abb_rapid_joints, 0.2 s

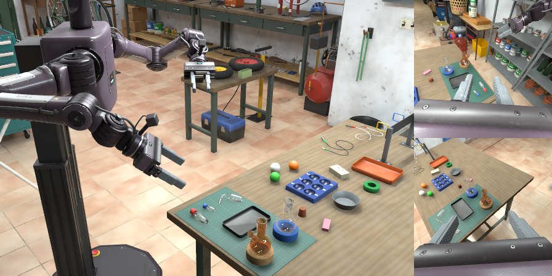R joints 90 140 -92 133 -37 6 -92, 359 -481 307, 78 5 -62, 1 -100 -7, 95. L joints 53 41 -42 115 -60 13 -112, 442 -45 379, 2 -91 -40, -100 -3 4, 38. Torso joints 796. Camera 365 -1367 836, 7 90 -44, 100 -7 0
T_ROB_R: MoveAbsJ [89.8,139.6,-92.4,133.4,-36.8,6.4,-92.4], vmax, fine, tool0;
T_ROB_R: g_MoveTo 95.0;
T_ROB_L: MoveAbsJ [53.2,40.9,-42.1,114.5,-60.4,13.2,-112.0], vmax, fine, tool0;
T_ROB_L: g_MoveTo 38.4;
Set_torso [796.5];

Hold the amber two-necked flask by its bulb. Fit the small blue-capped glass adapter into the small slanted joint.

T_ROB_R: MoveAbsJ [92.1,135.2,-103.7,127.5,-27.9,6.8,-100.6], vmax, fine, tool0;
T_ROB_L: MoveAbsJ [53.9,36.2,-48.1,114.7,-61.5,1.0,-106.2], vmax, fine, tool0;
Set_torso [795.4];
